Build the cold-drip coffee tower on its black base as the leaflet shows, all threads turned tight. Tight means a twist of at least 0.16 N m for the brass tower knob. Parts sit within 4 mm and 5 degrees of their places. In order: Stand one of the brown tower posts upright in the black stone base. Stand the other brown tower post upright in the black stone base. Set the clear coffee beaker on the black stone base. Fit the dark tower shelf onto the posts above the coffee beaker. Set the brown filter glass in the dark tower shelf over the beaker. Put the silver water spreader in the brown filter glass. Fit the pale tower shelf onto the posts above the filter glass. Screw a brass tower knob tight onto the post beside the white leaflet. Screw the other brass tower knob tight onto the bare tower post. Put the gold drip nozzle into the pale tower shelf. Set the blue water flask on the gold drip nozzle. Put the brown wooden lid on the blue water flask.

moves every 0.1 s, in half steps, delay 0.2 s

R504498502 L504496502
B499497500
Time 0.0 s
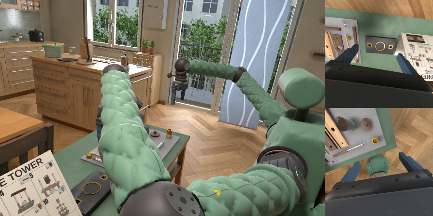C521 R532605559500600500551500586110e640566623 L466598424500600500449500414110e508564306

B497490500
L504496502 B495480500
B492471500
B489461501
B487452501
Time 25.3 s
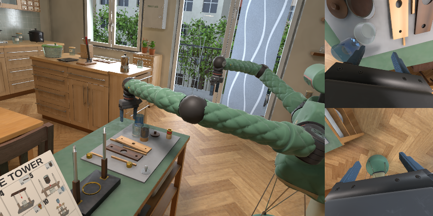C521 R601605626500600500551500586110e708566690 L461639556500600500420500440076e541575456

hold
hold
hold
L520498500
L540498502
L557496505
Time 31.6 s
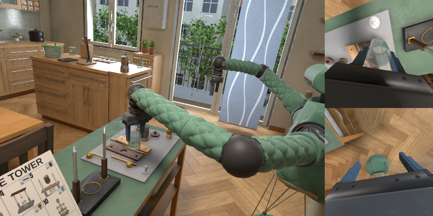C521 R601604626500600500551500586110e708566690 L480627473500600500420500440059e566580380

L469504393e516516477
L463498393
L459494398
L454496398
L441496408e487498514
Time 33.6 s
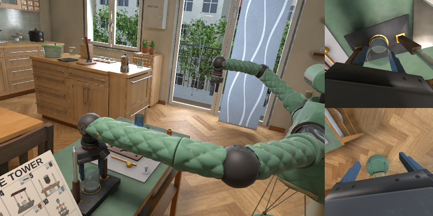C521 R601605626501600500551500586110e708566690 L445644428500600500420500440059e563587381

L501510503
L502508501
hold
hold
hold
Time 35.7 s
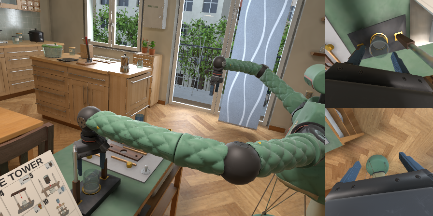C521 R601605626501600500551500586110e708566690 L445635428500600500420500440074e563584382

L544408530500492500500e503476503
L565434547500490500492e511484489
L582464559498488499500
L587488567500484500500
L578512577500484500500
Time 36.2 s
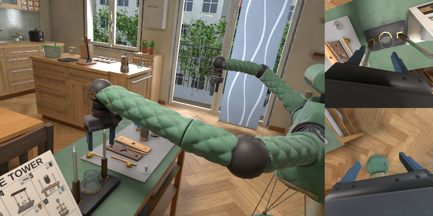C521 R601604626501600500551500586110e708566690 L455613435500600500424500435071e567577380

L568530581501484498500e497504503
L552546587501484498500e486500518
L539556588501482498500e477500529
L526564587501484498500e472502536
L520566587502484501500e467502542
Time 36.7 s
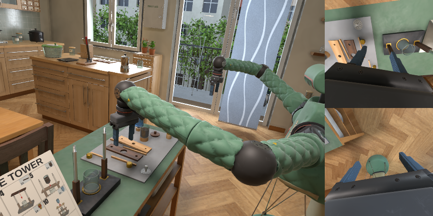C521 R601605626501600500551500586110e708566690 L471620455499600499434499425066e570579375

L517568583502484501500e465504546
L518568586500484500500e463504552
L517566583500486500500e461504555
L516566585502486501500e459504561
L516562581502486501500e462506560
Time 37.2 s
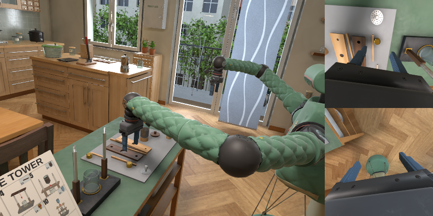C521 R600604626501600500551500586110e708566690 L476638477500600499446499416066e563580383

L514556573502486501500e465508557
L511542557502490501500e470508550
L509526536500494500500e476508540
L506510518e485506526
Le491502516
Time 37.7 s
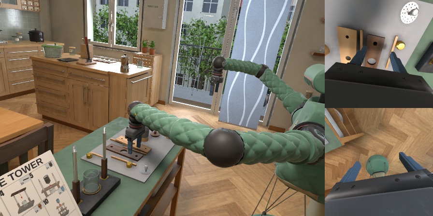C521 R600605626501600500551500586110e708566690 L479653495500600499456500410066e556581395

L503494499502500501500
L503494499
L502500501
L501514503
L501530503
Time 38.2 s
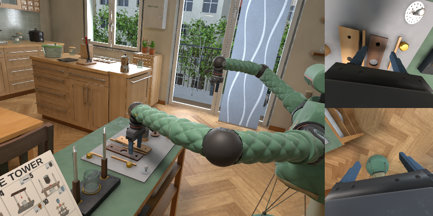C521 R601604626500600500551500586110e708566690 L479654497500600500456500410066e555581396

L498540504501500498500
L493538506
L478522510e478506541
L467508516
L464500519
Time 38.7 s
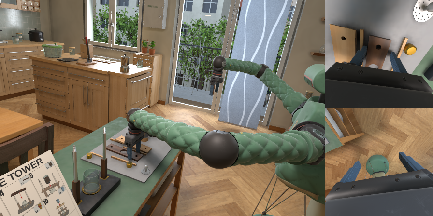C521 R600605626501600500551500586110e708566690 L477663498501600500456501410066e554584398

L470500515
L483496510
hold
hold
L503496499500500500477
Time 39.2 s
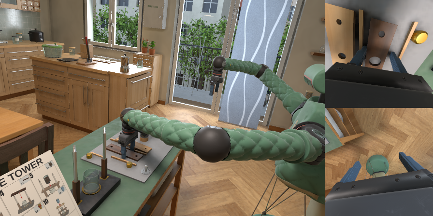C521 R600605626501600500551500586110e708566690 L470664501501600500456501410066e550584405

hold
hold
hold
hold
hold
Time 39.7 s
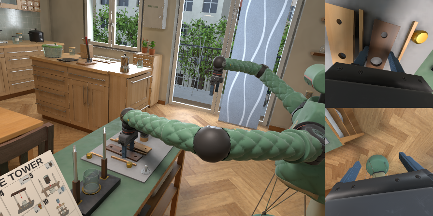C521 R601605626500600500551500586110e708566690 L470664501501600500456501410055e550584406

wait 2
L502472501499498502500
L501444498499492502500e500480511
L497418486499478502500e505470504
L494402469499466502500e509470495
L487400453499456502500e512476488
L484402445500452500500e511476489
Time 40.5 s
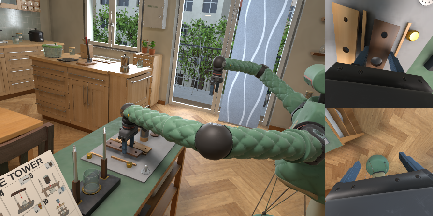C521 R600605626501600500551500586110e708566690 L469655500500600500463500407055e551580404

L483404443500452500500e510476491
L483404443500452500500e509476495
L482404440500452500500e508476497
L484406441498452499500e506476502
L484402441498450499500e507474503
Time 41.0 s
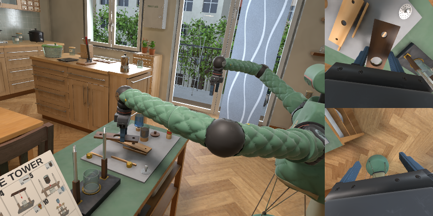C521 R600605626501600500551500586110e708566690 L465630486500600500504500400055e557573397

L484404441499452502500e507472505
L483404438499452502500
L482410436500452500500
L479418428498448499500
L475432420497448501500e502480512
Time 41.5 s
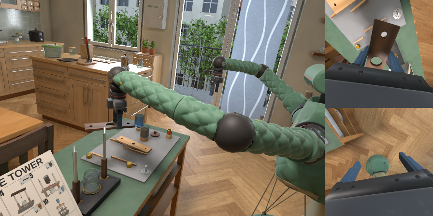C521 R601605626501600500551500586110e708566690 L460607470500600500546500411055e561566394

L473450410499448502500e502486505
L472468403499448502500e498496504
L473488404499452502500e495504502
L476504414497460501500e494508504
L484522441500474500500e492514503
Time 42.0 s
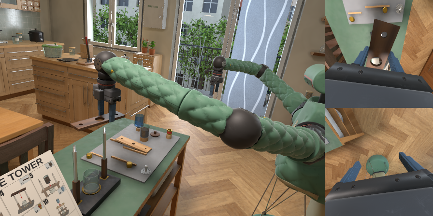C521 R601604626500600500551500586110e708566690 L452592448500600500581500442055e563563392

L492534468500484500500
L499536487
L502530496
L504526500
L504522502
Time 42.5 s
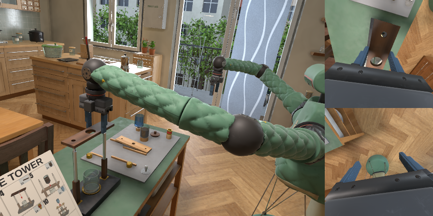C521 R601605626501600500551500586110e708566690 L448598435500600500592500461055e564566389

L504510502
hold
L504494502
hold
L504496502
L504500502500498500500
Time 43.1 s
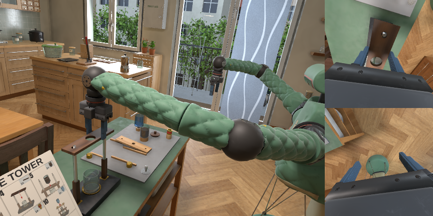C521 R601605626500600500551500586110e708566690 L448604435500600500592500461055e564569387

L503502503502496501500
L503504503
L504502502
L504500500
hold
hold
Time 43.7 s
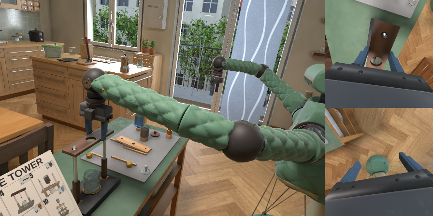C521 R601605626501600500551500586110e708566690 L448605435500600501593500463055e564570387

hold
L504518502
L504542502e492512508
L503562499e494518504
L503566499
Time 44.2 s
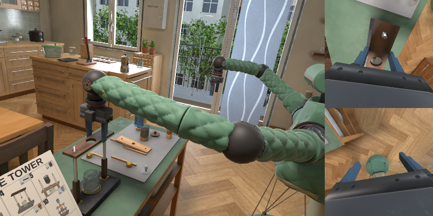C521 R601604626500600500551500586110e708566690 L448608435500600501593500463055e564570386

L503568499
L504566500
L503560499
L504552500e490516509
L504538502e488512512
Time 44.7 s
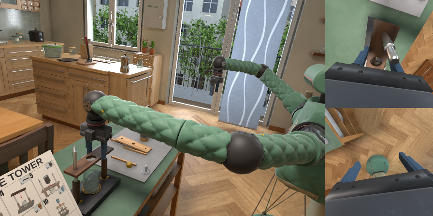C521 R600604626501600500551500586110e708566690 L448627435500600501593500463055e564577383

L504520502e488514512
L502508501
hold
hold
hold
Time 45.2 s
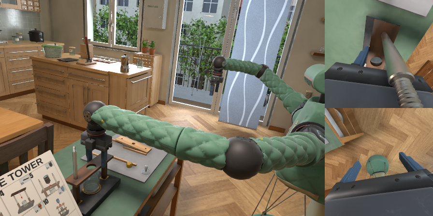C521 R601604626500600500551500586110e708566690 L448635435500600501593500463055e564580382

L503498499499500502515
hold
hold
L504496502
hold
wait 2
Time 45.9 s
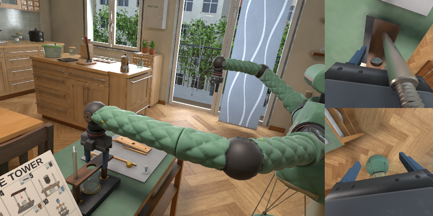C521 R600605626501600500551500586110e708566690 L448635435499600501593501463070e564580382

hold
L502470501
L503444503
L509416515
L515408530
L523424558e486468533
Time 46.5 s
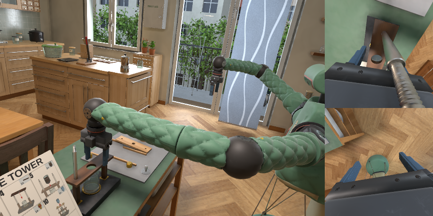C521 R600605626501600500551500586110e708566690 L448630435499600501593501463070e564579382

L532454583e479470539
L538486599e480480537
L538506601e478492536
L538518599501500498500e477496538
L539518602e476494542
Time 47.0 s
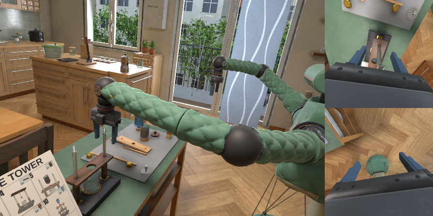C521 R601605626500600500551500586110e708566690 L454616452499600500593501463070e563572387

L539516602e474494546
L539516602500502500500e473494549
L540518604e470494555
L539516603e471492557
L539516603e472492560
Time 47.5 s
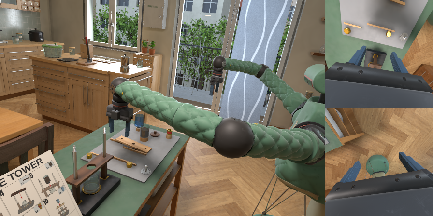C521 R601605626501600500551500586110e708566690 L463621478500600500593500462070e559571394

L539516602e471494564
L539518602e469498567
L540516604e469496572
L540516604e473492573
L539516603500502500500e473494580
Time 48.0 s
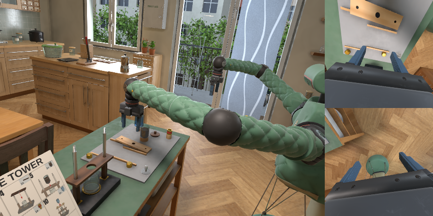C521 R601605626501600500551500586110e708566690 L473627504500600500592500462070e554568406

L538518599e473500580
L539518602e473500584
L537516596e476500581
L533514586e479506576
L525508563e484506563
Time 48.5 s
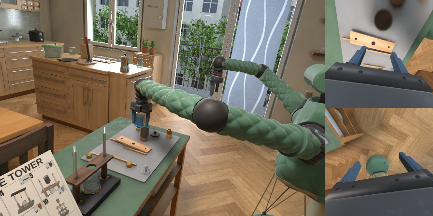C521 R601604626501600500551500586110e708566690 L482632531500600500592500461070e549565423

L519504543
L509500519
hold
hold
hold
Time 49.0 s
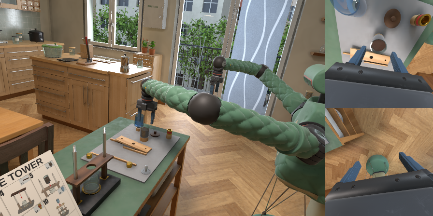C521 R601605626500600500551500586110e708566690 L488635546500600500592500461070e546565433

hold
hold
L501498498
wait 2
L503498499
hold
L503500499
L501516498
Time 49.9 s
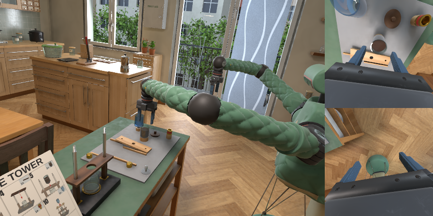C521 R601605626500600500551500586110e708566690 L488635546500600500592500461070e546565434

L501536498
L501548498
L500546500e489522521
L502542501
L502530501
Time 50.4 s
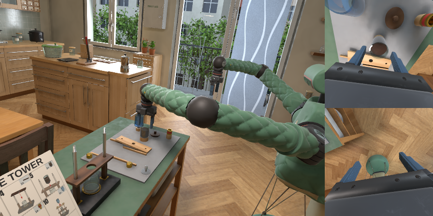C521 R601605626500600500551500586110e708566690 L487644546500600500592500461070e545568433

L503518499
hold
hold
L503496499500500500471
hold
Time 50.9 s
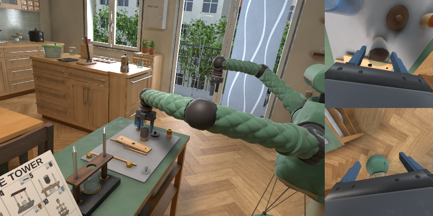C521 R601605626500600500551500586110e708566690 L487650546500600500592500461070e544571434

hold
hold
hold
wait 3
L503474499
L501450498
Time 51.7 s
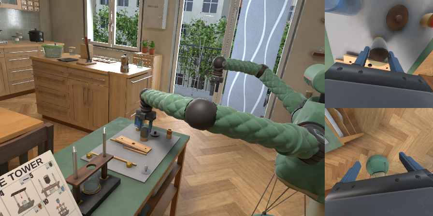C521 R601605626500600500551500586110e708566690 L487650546500600500592500461054e544571434

L500428489e504480506
L498418475e509476495
L492424442e513482471
L486440411e514496447
L480456394e516504437
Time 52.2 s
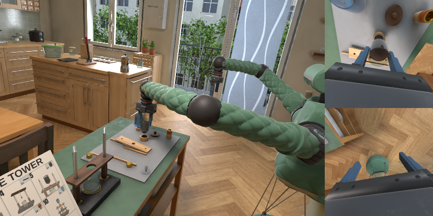C521 R601605626500600500551500586110e708566690 L487636542500600500592500461054e546566431

L479458391e518506438
L480460394e519508441
L482458394e520506443
L483460393e522506444
L481460392
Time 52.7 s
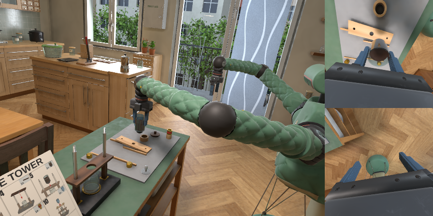C521 R601604626500600500551500586110e708566690 L481625515500600500592500461054e552565412

L480460394
L481458392
L483458393e522506457
L481458396e519506465
L481456396e518506468
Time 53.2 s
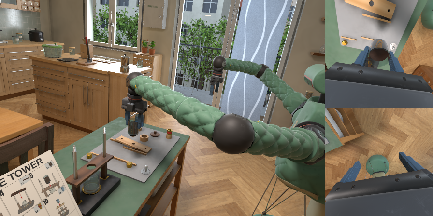C521 R601605626501600500551500586110e708566690 L476615487500600500592500461054e560568394

L482460394e517510470
L481462392e519506471
L481468392
L482476390
L480488389
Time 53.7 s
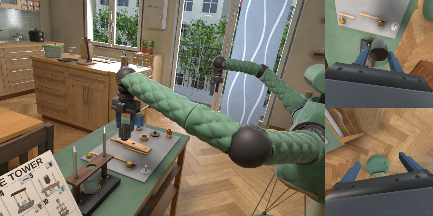C521 R601605626501600500551500586110e708566690 L470606459500600500592500461054e567570381

L481504387e512520477
L476518394e509516484
L458526410e494512504
L437528434e473500532
L422526480e450484566
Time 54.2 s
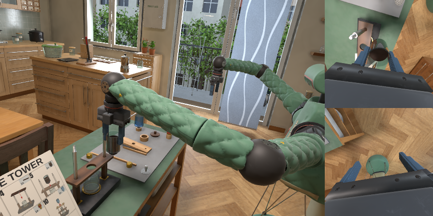C521 R601605625500600500551500586110e708566690 L463607430500600501592500461054e573576372

L421522516e440482585
L443524528e449490574
L471526516
L492516503
hold
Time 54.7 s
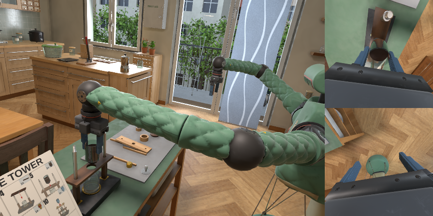C521 R600605626501600500551500586110e708566690 L445616427501600500592499461054e565574384

L503494503
hold
hold
hold
L504494502
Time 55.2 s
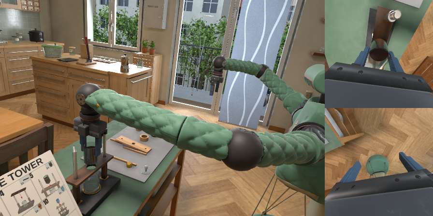C521 R601605626500600500551500586110e708566690 L445617428500600500592500461054e564575385

L505494504
hold
hold
hold
L503502499
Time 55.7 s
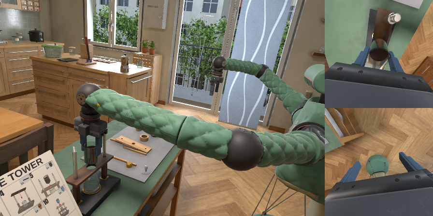C521 R601604626500600500551500586110e708566690 L445617428500600500592500461054e564575385

L503512497
L503518497
L503518499
L504518502
L504516500
L504508500
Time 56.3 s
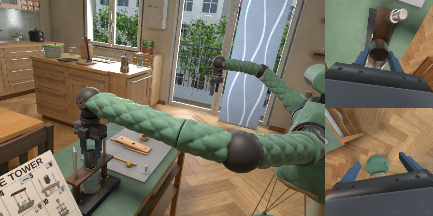C521 R601604626501600500551500586110e708566690 L445621428500600500592500461054e564577384

hold
hold
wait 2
L502496501500500500514
hold
hold
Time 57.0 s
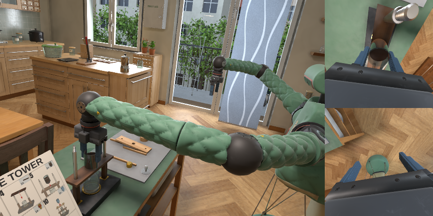C521 R601605626500600500551500586110e708566690 L445624428500600500592500461054e564578383

L504496500
hold
hold
hold
L504468502
L506440502e490476524
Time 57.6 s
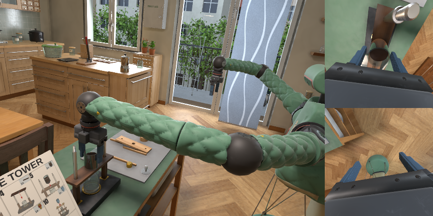C521 R601605626501600500551500586110e708566690 L445624428500600500592500461068e564578383

L521410507e495468517
L538400512e504468506
L569412523
L591444530498500499462
L609474535
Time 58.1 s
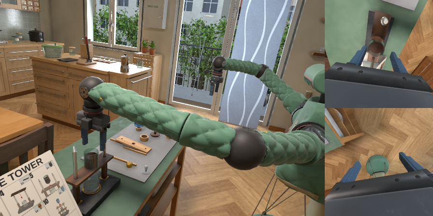C521 R601605626501600500551500586110e708566690 L448609429500600500592500461068e566572383

L608498542e533522453
L603524548e528526460
L592542554e519528471
L578564561e510528482
L558578562e501522494
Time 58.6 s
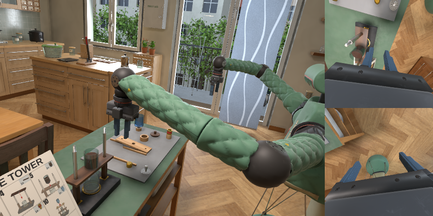C521 R601604626500600500551500586110e708566690 L473604438499600499592500461030e576577369

L547592563e492518503
L537592561e487514510
L535594561e483512514
L535590561e482508516
L534586558e478508521
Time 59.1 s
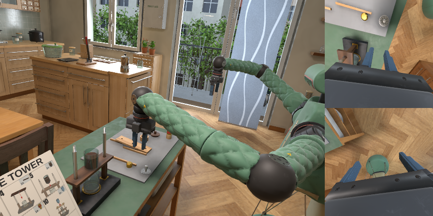C521 R601605626501600500551500586110e708566690 L488625454500600499592500461030e577583365

L532580553e477506523
L524560541502500501500e478514521
L517538527e483518514
L512520514
hold
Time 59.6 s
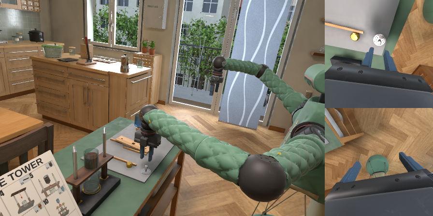C521 R600605626501600500551500586110e708566690 L495647468500600499592500461030e574586368

L502496501
R504498502
hold
hold
hold
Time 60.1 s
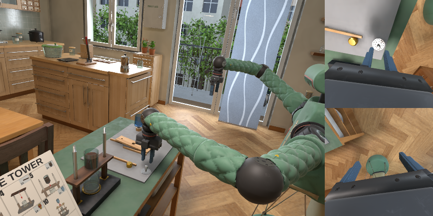C521 R601604626500600500551500586110e708566690 L496650469500600500592500461030e573588369

L503496499
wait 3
L502516501
L501536498
L501542498
L503536499
L504518502
